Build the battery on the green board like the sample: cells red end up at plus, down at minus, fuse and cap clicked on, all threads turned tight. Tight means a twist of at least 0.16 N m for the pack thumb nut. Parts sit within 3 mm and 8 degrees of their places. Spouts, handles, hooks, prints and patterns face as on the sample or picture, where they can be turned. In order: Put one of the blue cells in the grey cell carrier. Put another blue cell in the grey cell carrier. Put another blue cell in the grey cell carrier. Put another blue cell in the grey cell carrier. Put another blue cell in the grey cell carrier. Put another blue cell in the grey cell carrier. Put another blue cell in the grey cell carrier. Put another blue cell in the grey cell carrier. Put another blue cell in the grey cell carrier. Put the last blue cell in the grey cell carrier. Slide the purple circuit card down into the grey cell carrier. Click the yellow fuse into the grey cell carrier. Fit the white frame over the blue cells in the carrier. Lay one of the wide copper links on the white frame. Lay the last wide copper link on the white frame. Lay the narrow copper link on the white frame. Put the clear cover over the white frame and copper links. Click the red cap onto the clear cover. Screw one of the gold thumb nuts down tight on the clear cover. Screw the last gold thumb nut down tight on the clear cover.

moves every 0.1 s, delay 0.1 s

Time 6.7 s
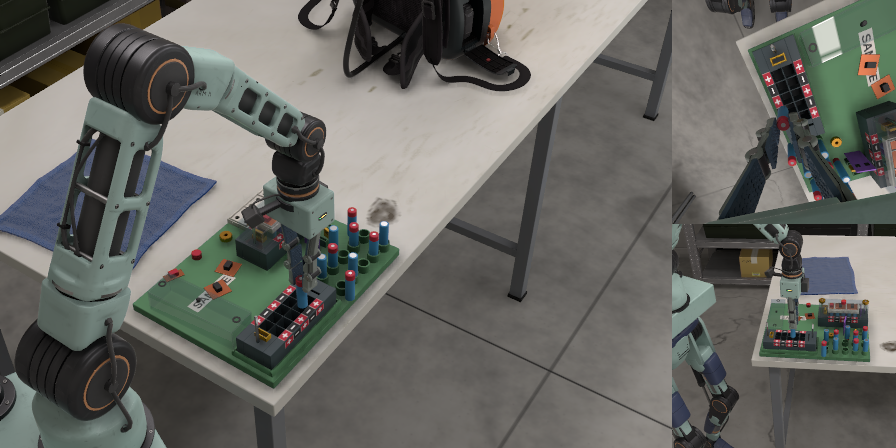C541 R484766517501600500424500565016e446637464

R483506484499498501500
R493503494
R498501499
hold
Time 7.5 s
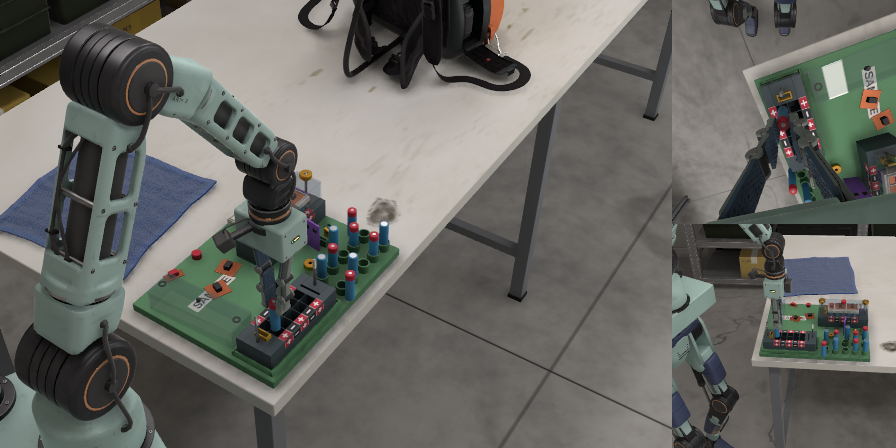C541 R475770509500600500422500562016e442634460

R500523500
R500523500
R500518500500500499510
R500510499500500500505
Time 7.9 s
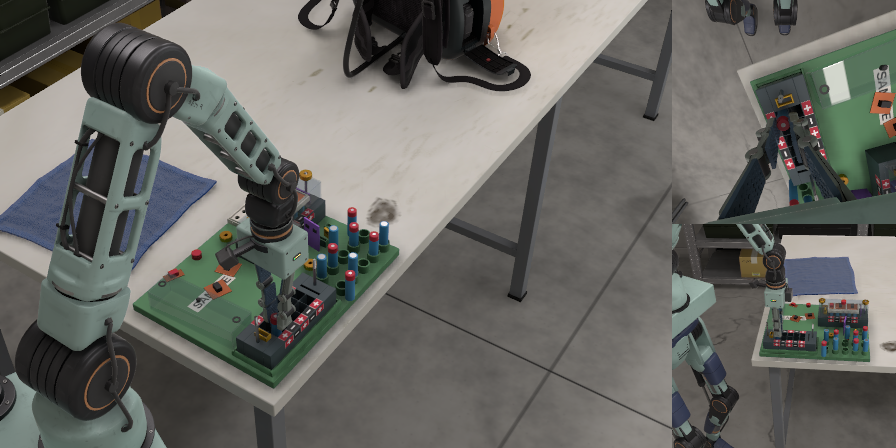C541 R475779509500600500422500562016e446637465

hold
hold
hold
hold
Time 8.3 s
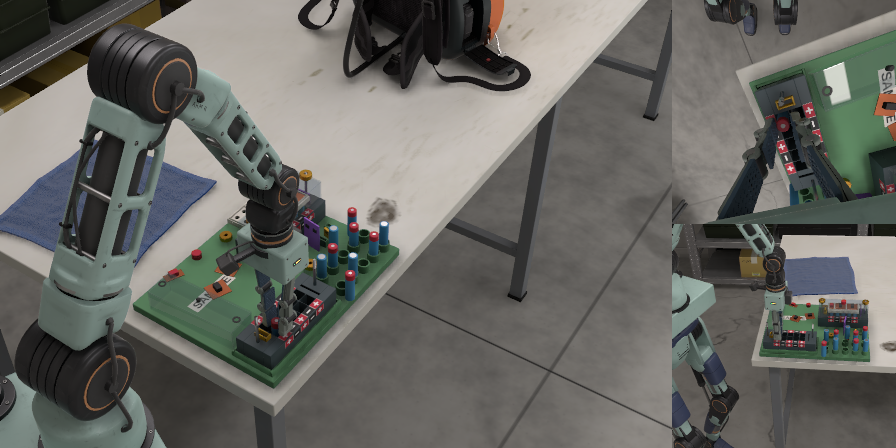C541 R475780508500600500422500562022e447639467

hold
R500488500
R500476501500500499506
R503472507500499499500
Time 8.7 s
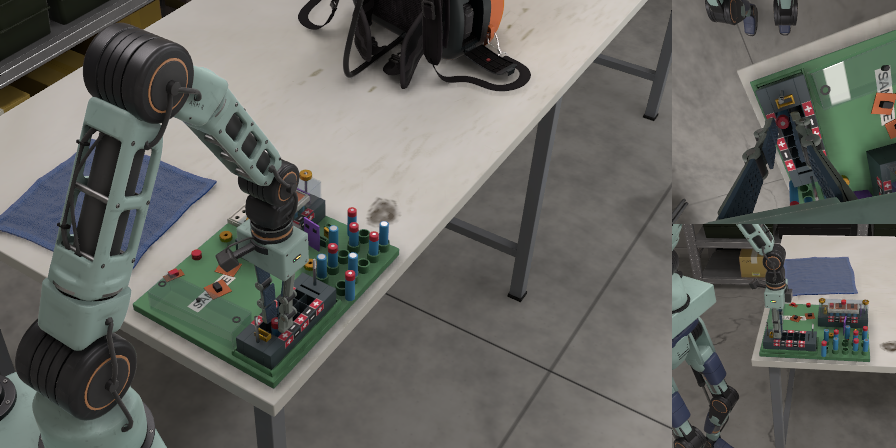C541 R475777509500600500422500562022e446638466

R507475515500496500500
R514478529500493501500
R519479541500490500500
R522483547500488500500
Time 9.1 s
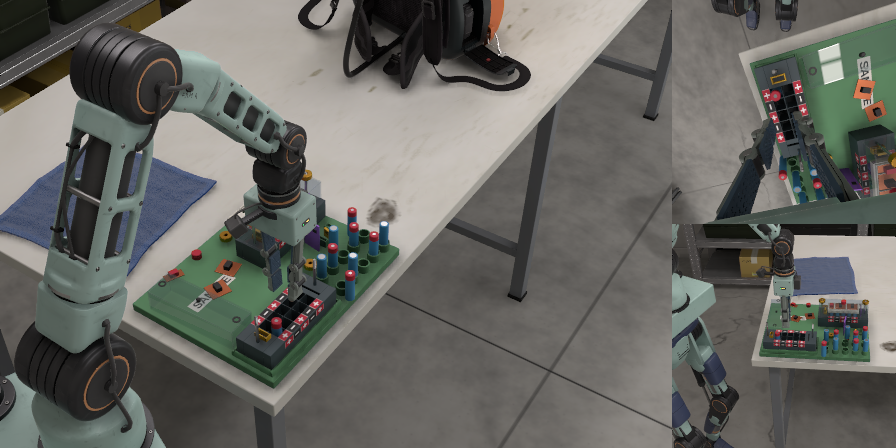C541 R480766518500600500417500556028e444636463

R522490547500487500500
R523501546500488500500
R522511546500488500500
R521518547501488500500
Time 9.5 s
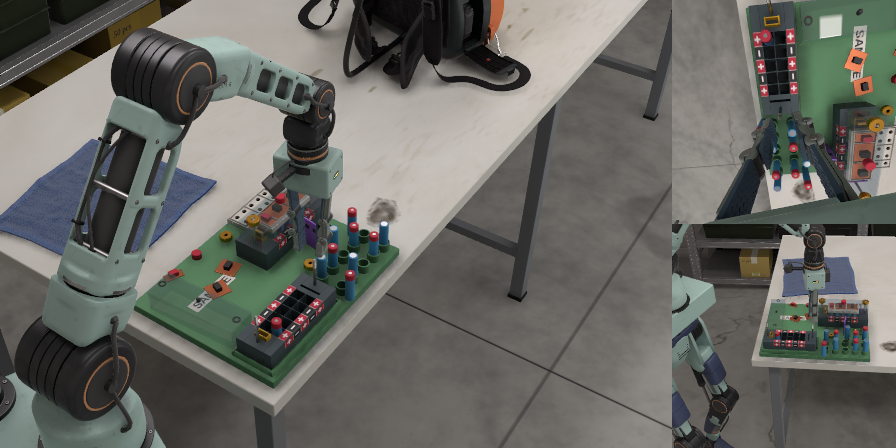C541 R490763538500600499408500539028e452644474

R520521545501488499500
R516522533501491499500
R510521521501495499500
R505512509e502510509
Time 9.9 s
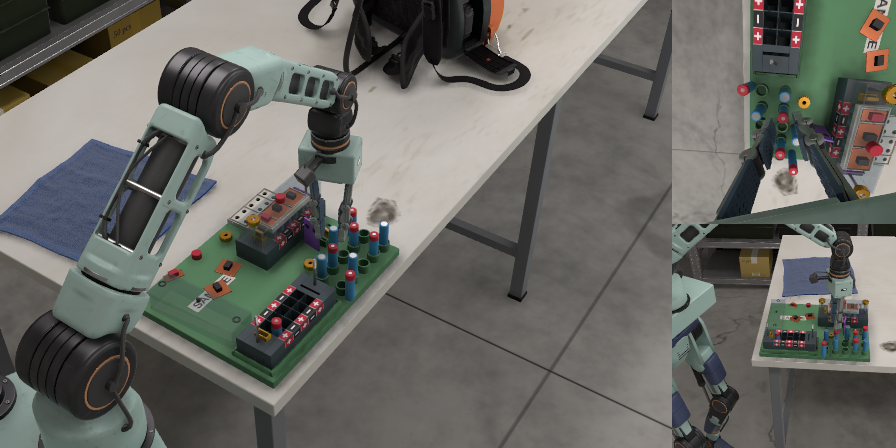C541 R498772555500600499403500525028e461658487

R501504503501499500500e498502503
hold
hold
R500505500
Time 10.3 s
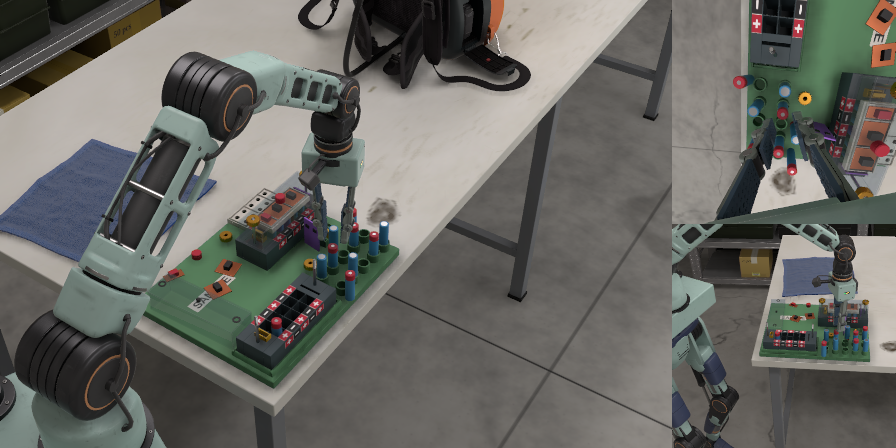C541 R498774556500600500403500524028e461661490

R499510500
R499514500
R500514500501500499500
R500509499
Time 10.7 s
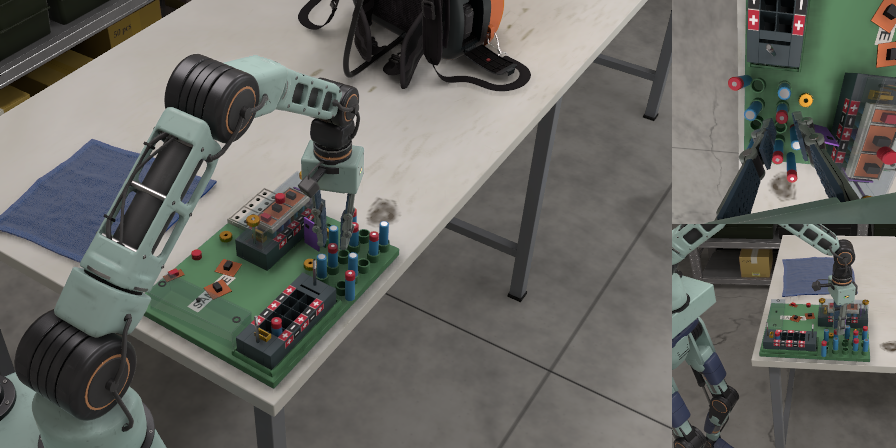C541 R498779556500600500403500524028e462663491

hold
hold
R500500500500500500485
hold
hold
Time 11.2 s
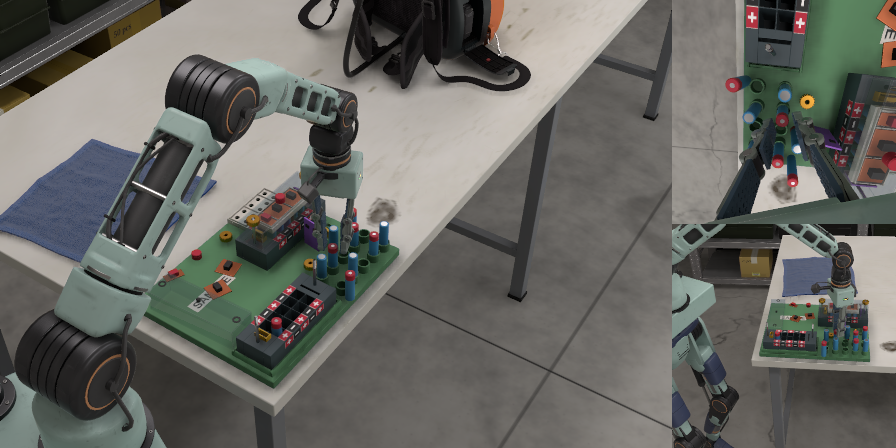C541 R498780556501600501403500524027e462663491

hold
hold
hold
R500500500500500500495
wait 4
R500487501
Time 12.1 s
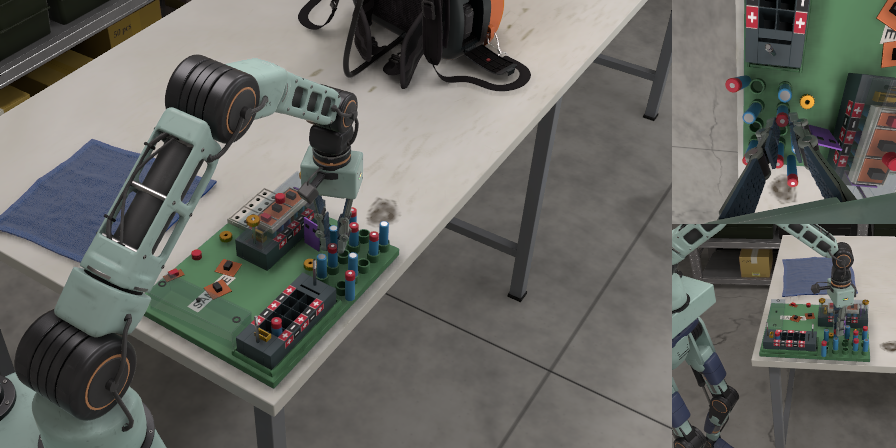C541 R498780556501600500403500524016e462663491

R500473500
R499459498500499500500
R497452495499497500500
R492456487499493500500
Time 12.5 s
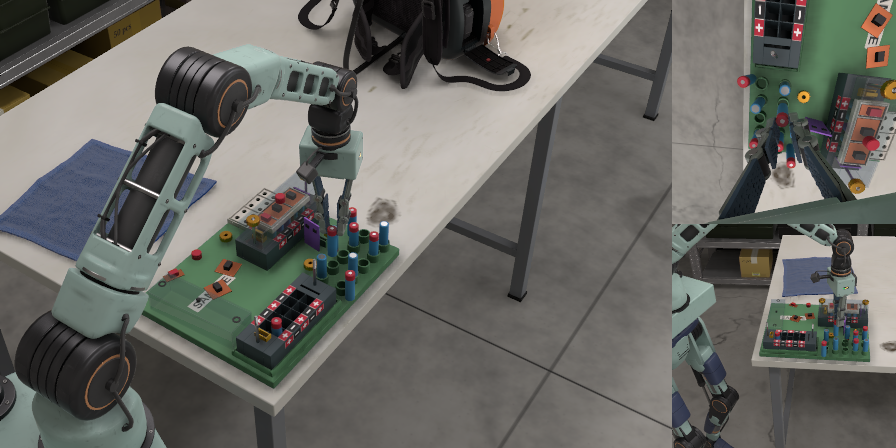C541 R498767556501600501403500522016e460658488

R486465479500488501500
R482475473500485501500
R481483470499483500500
R480492470499482500500
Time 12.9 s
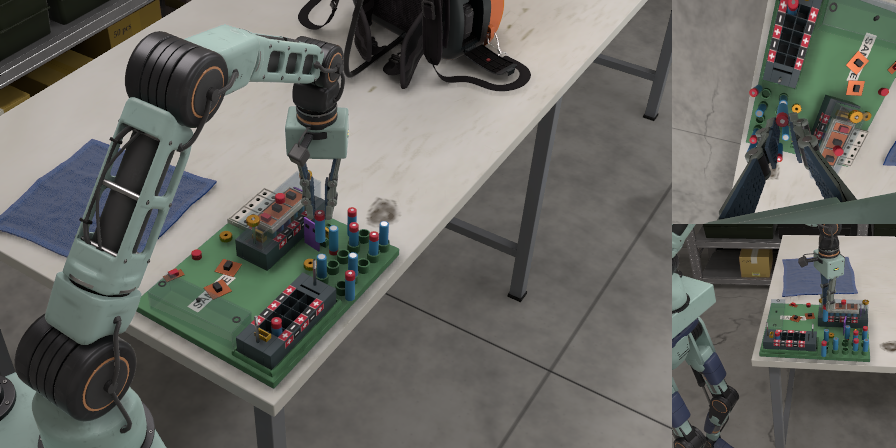C541 R491753546501600501400501504016e454647477

R480498470499482501500
R480504470499482501500
R481508469499482501500
R480510469499482500500
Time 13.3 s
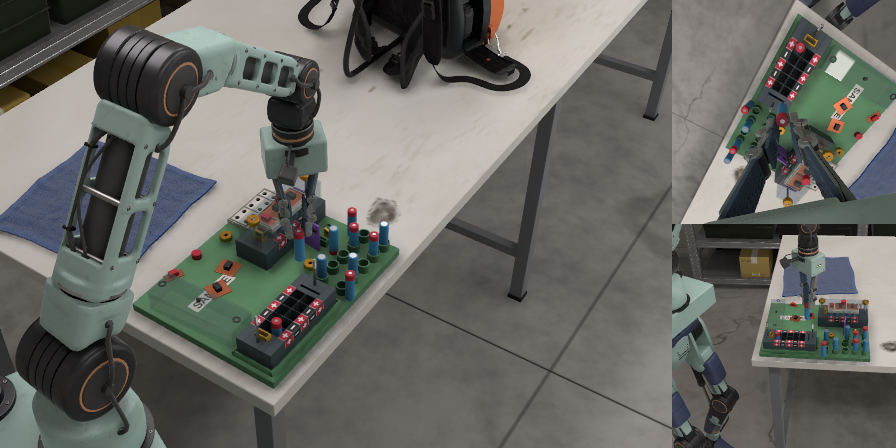C541 R482753533500600501403501476016e449639466

R480512470499483500500
R480513470499483500500
R481513471500483501500
R483511475500485501500
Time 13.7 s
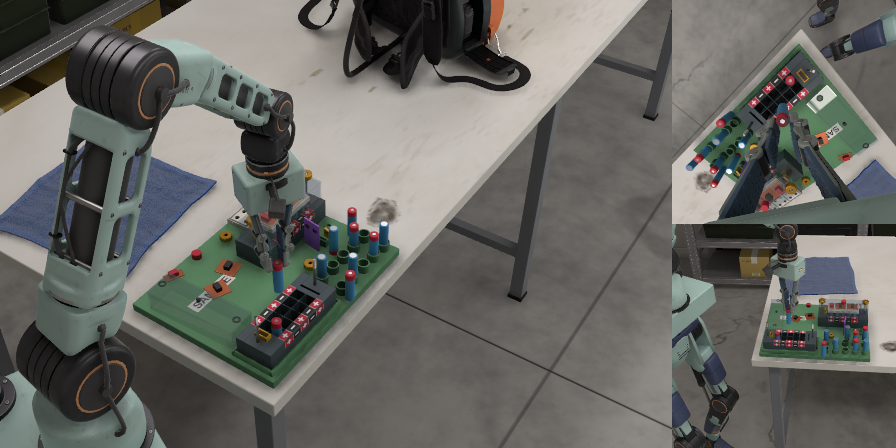C541 R474758519501600500413501451016e444634458

R487509481499489500500
R493506490499494500500
R498502497
hold
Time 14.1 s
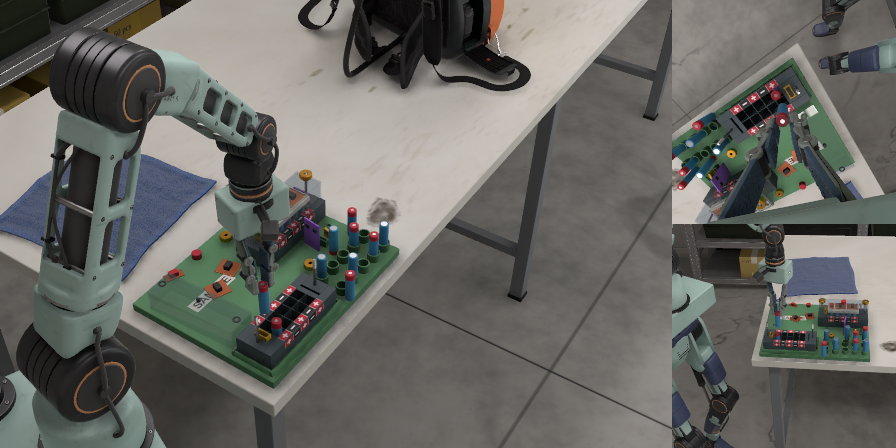C541 R469762512500600500420501440016e441632454

hold
R501515500
R501529499
R500533499
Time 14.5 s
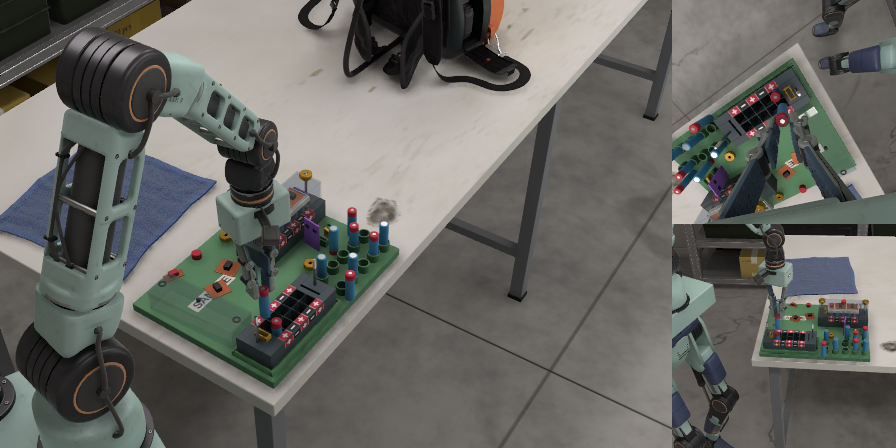C541 R469766512500600500420500440016e443633455

R500528500
R499523500
R500518500500500500510
R500510500500499500504
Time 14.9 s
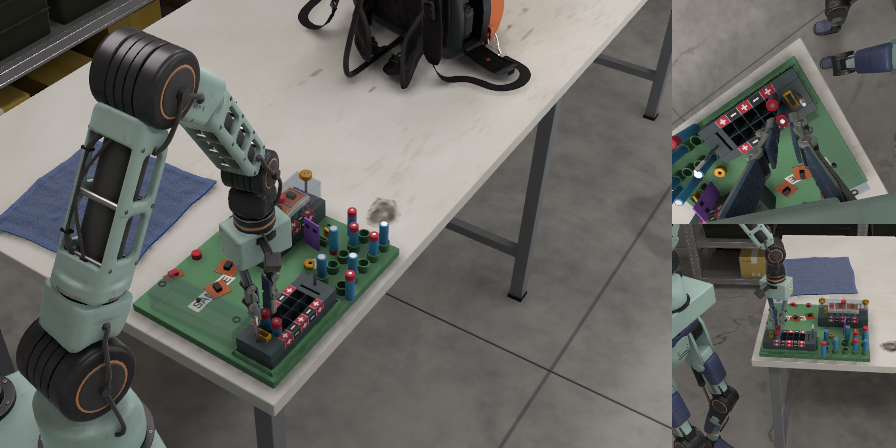C541 R469778512500600500420500440017e449637463

hold
hold
hold
hold
hold
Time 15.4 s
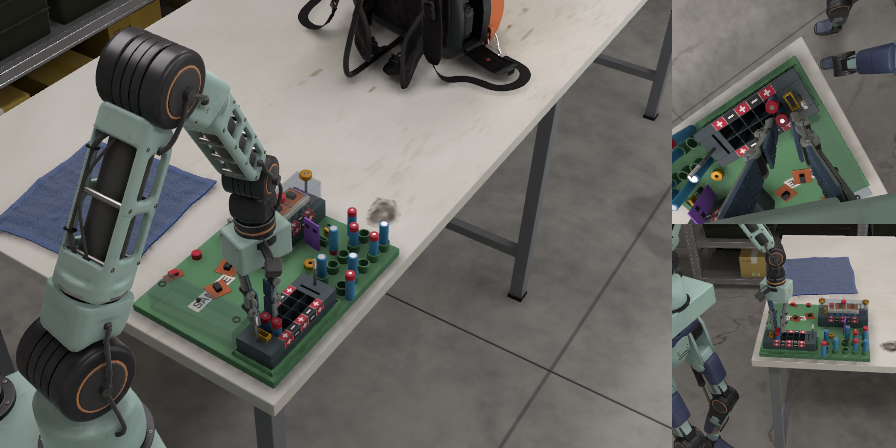C541 R469779512500600500421500439021e450638464

R500491500
R501482501500501500507
R505478505500503500500
R511479510500505500500
